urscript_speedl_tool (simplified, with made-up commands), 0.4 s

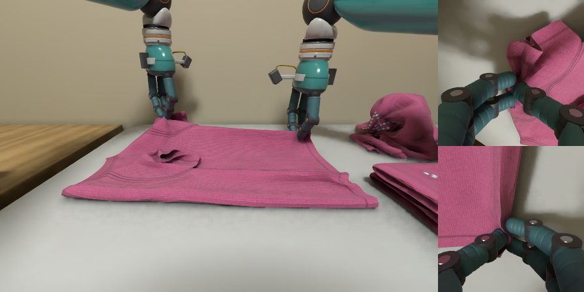R 184 131 399, -1 100 3, 0 -3 100, 0, tips 0 -11 144, 12 3 146, -12 1 146. L -134 101 456, -1 100 2, 66 2 -75, 0, tips 0 10 145, 12 -3 147, -12 -1 145. Base. Head 0 23. Camera 172, 0 39 92, 100 0 0

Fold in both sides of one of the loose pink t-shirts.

right: speedl(in_tool([0.003, -0.018, -0.030, -0.06, 0.00, 0.00]), a=5)
right: rq_move(254)
right: set_thumb([0.000, 0.000, 0.000])
right: set_index([0.000, 0.000, 0.000])
right: set_middle([0.000, 0.000, 0.000])
left: speedl(in_tool([-0.021, 0.021, -0.028, 0.04, 0.01, 0.40]), a=5)
left: rq_move(254)
left: set_thumb([0.000, 0.000, 0.000])
left: set_index([0.000, 0.000, 0.000])
left: set_middle([0.000, 0.000, 0.000])
set_base([0.000, 0.000, 0.000])
set_head([0.00, 0.00])
